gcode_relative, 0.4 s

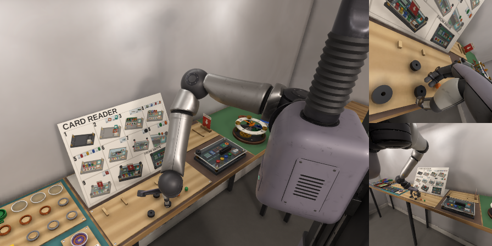R 385 -97 29, 0 0 -100, 27 -96 0, 31, tips 12 18 104, 20 61 106, 5 61 105, -8 34 55. Base. Camera 170 487 724, 25 -82 -52, -94 -32 6

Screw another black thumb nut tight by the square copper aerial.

G91 G1 X0.3 Y-0.5 Z-10.7 A0.0 B0.0 C0.0 S30.8
